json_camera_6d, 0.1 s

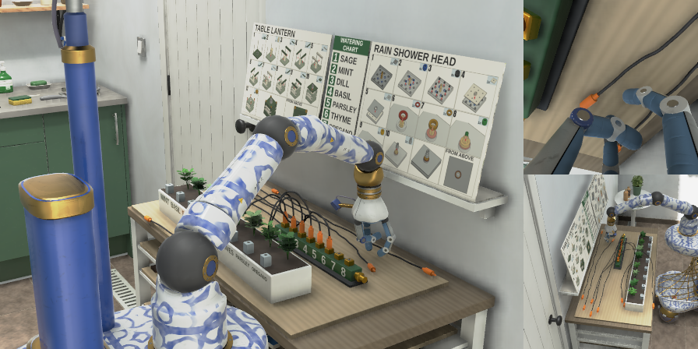R 276 192 1732, 7 94 32, 85 -23 48, 34, tips 0 25 106, 22 13 144, -22 12 144. Base. Camera 1623, 0 -95 -31
{"arm": {"position": [0.276, 0.192, 1.732], "rotation": [-0.524, -0.238, 0.818, 0.848, -0.230, 0.477], "gripper": 0.034, "thumb": [0.000, 0.025, 0.106], "index": [0.022, 0.013, 0.144], "middle": [-0.022, 0.012, 0.144]}, "base": [0.000, 0.000, 0.000]}

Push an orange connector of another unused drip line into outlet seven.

{"arm": {"position": [0.279, 0.197, 1.724], "rotation": [-0.523, -0.172, 0.835, 0.847, -0.217, 0.485], "gripper": 0.029, "thumb": [0.000, -0.019, 0.131], "index": [0.021, 0.012, 0.135], "middle": [-0.021, 0.012, 0.134]}, "base": [0.000, 0.000, 0.000]}
